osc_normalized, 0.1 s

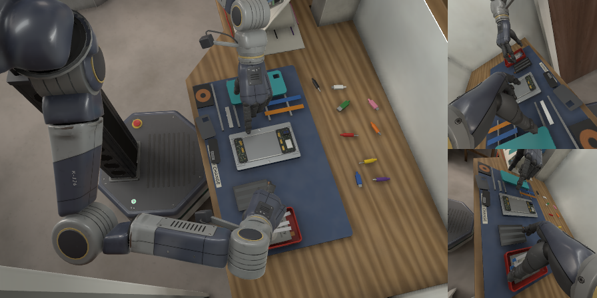R 391 -399 60, -6 1 -100, 47 88 -2, 96, tips 15 -11 123, 23 104 125, 6 104 125, -10 40 66, -22 39 59. L 379 -139 83, -14 -8 -99, -19 98 -5, 72, tips 15 13 123, 15 -105 124, 6 -43 74, -10 -40 66, -22 -39 59. Base. Camera 342 -577 920, -2 37 -93, 100 -5 -4

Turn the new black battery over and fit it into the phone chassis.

[0.003, 0.031, 0.009, 0.008, -0.010, -0.117, -1.00, 0.000, 0.000, 0.000, 0.000, 0.000, 0.000, 0.000, 0.000, 0.000, 0.000, 0.000, 0.000, 0.000, 0.000, 0.000, 0.000, 0.000, 0.000, 0.000, 0.000, 0.000, -0.50, 0.000, 0.000, 0.000, 0.000, 0.000, 0.000, 0.000, 0.000, 0.000, 0.000, 0.000, 0.000, 0.000, 0.000, 0.000, 0.000, 0.000, 0.000]
